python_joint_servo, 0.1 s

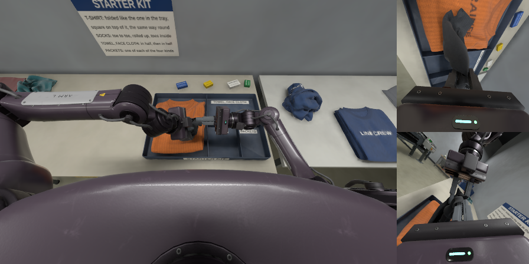R joints 8 28 -17 97 -71 28 145, 406 -2 247, -3 100 3, 64 0 77, 2. L joints 81 48 -95 135 -56 -37 75, 399 34 232, 45 -38 -81, 89 10 45, 26. Torso joints 843. Base. Head 0 63. Camera 118 0 713, 45 0 -89, 0 -100 0
right.servo_j([0.146, 0.486, -0.304, 1.695, -1.231, 0.484, 2.522])
right.gripper.move(0.002)
left.servo_j([1.422, 0.833, -1.662, 2.361, -0.979, -0.643, 1.302])
left.gripper.move(0.026)
torso.move(0.843)
base.move(0.000, 0.000, 0.000)
head.move(-0.001, 1.100)

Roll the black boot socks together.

right.servo_j([0.139, 0.485, -0.270, 1.757, -1.228, 0.465, 2.584])
right.gripper.move(0.000)
left.servo_j([1.467, 0.823, -1.621, 2.387, -1.055, -0.594, 1.382])
left.gripper.move(0.025)
head.move(0.001, 1.099)
